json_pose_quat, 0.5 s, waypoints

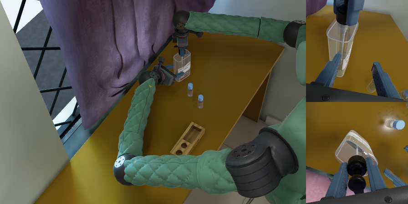R 896 -129 198, 0 0 -100, -83 56 0, 31. L 843 -55 155, 14 -87 -47, -99 -16 0, 55. Base. Camera -255 763 1860, 49 -30 -82, -58 -81 -5
{"right": {"position": [0.896, -0.129, 0.198], "rotation": [0.001, 0.467, -0.884, 0.000], "gripper": 0.031}, "left": {"position": [0.843, -0.055, 0.155], "rotation": [0.331, 0.654, -0.557, 0.392], "gripper": 0.055}, "base": [0.000, 0.000, 0.000]}

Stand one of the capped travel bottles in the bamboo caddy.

{"right": {"position": [0.896, -0.130, 0.197], "rotation": [0.001, 0.468, -0.884, -0.001], "gripper": 0.021}, "left": {"position": [0.793, -0.063, 0.140], "rotation": [0.217, 0.718, -0.609, 0.259]}}
